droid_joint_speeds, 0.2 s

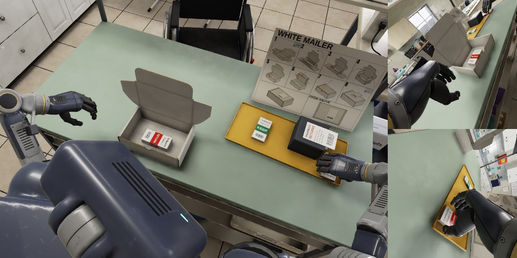R joints 58 71 -63 40 100 -90 -119, 559 -445 886, 36 1 -93, 1 100 2, 60, tips 15 9 124, 21 84 125, 4 84 125, -12 85 121, -27 87 109. L joints 76 39 -20 104 80 -115 -45, 364 386 996, 20 -16 -97, -74 62 -26, 33, tips 15 -22 124, 21 -71 125, 4 -71 125, -13 -71 122, -27 -73 109. Torso joints 549. Base. Camera 11 -109 1753, 51 17 -84, 37 -93 4

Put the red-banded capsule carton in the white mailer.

[-0.08, -0.10, 0.01, -0.12, -0.06, 0.09, -0.12, 0.37, 0.000, 0.000, 0.000, 0.000, 0.000, 0.000, 0.000, 0.000, 0.000, 0.000, 0.000, 0.000, 0.000, 0.000, 0.000, 0.00, 0.00, 0.00, 0.01, 0.00, 0.00, 0.01, 0.66, 0.000, 0.000, 0.000, 0.000, 0.000, 0.000, 0.000, 0.000, 0.000, 0.000, 0.000, 0.000, 0.000, 0.000, 0.000, 0.000, 0.000, 0.000, 0.00]
